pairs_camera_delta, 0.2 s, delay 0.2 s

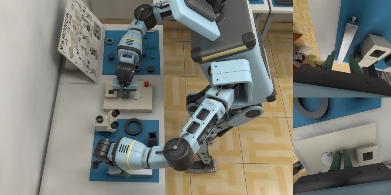R -105 -8 1833, -2 55 83, -100 -2 -2, 11. L -83 313 1609, 41 51 75, 2 -83 55, 42. Base. Camera 1585, 1 -55 -84

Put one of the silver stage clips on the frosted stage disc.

R: position x=+0 y=+4 z=+5 grip=-10 | L: position x=+0 y=+0 z=+0 | base forward=+0 left=+0 turn_left=+0.0
